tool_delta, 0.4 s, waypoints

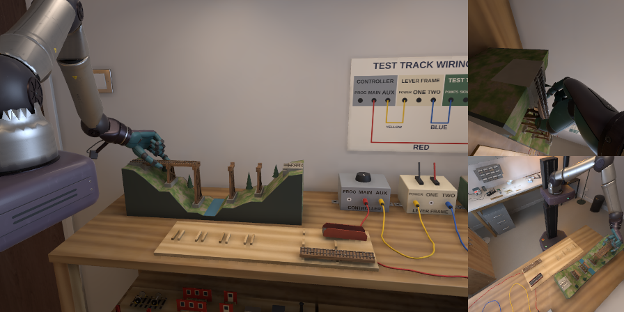R -235 350 1187, 74 65 -14, 20 -2 98, 32, tips 15 14 124, 15 79 126, 7 43 69, -10 41 60, -22 39 55. Base. Camera 506, -1 27 96, 100 3 0

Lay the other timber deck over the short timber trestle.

R493500494500500500501t500500500i499500500m500500505r500500504l501499505 B500500500
